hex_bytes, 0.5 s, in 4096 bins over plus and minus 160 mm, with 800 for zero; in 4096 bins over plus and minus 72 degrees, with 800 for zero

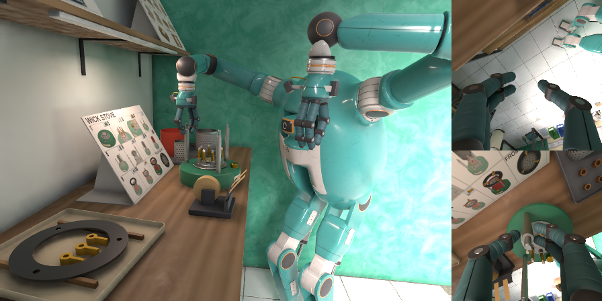R -143 195 1084, 0 100 0, 57 0 82, 20, tips 0 -19 145, 12 18 146, -12 18 146. L 203 129 644, -1 100 -1, 67 1 74, 35, tips 0 27 145, 12 -25 146, -12 -25 147. Base. Camera 386, 1 24 97, 100 -4 0

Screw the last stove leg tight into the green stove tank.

8017FE8048028007C2E6D8008447FF8007CC8018007CB801800800800800800800B8D800800800800800800800800800800800800
